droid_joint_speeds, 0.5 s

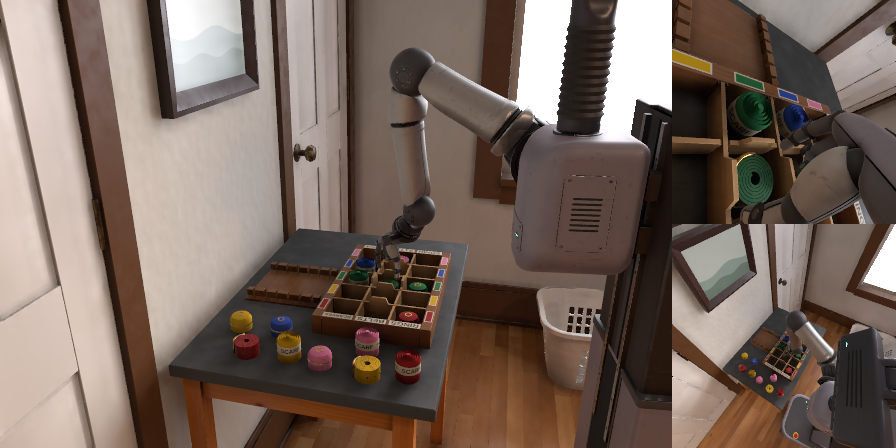R joints 125 15 -19 131 18 41 14, 352 -341 83, 0 0 -100, 61 -79 0, 41, tips 12 2 104, 13 75 105, 5 37 56, -8 35 50. Torso joints 765. Base. Camera 281 902 679, 14 -92 -36, -99 -15 -2

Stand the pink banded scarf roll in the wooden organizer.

[0.00, -0.59, 0.52, -0.03, 0.48, -0.07, -0.10, 0.51, -0.001, 0.002, 0.000, 0.000, 0.000, 0.000, 0.000, 0.000, 0.007, 0.000, -0.001, 0.008, 0.000, 0.000, 0.000, 0.000]
